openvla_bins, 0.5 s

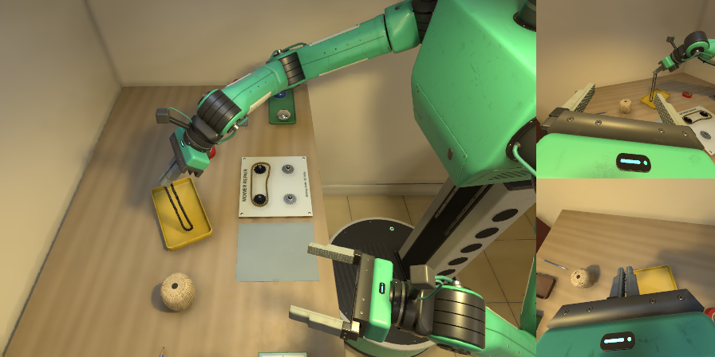R -234 2 754, -65 66 38, -39 -72 58, 4. L 60 154 507, -95 -19 25, 31 -59 74, 110. Camera 803, -1 -63 -78

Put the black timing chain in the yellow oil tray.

127 142 150 128 128 128 1 128 128 128 128 128 128 255
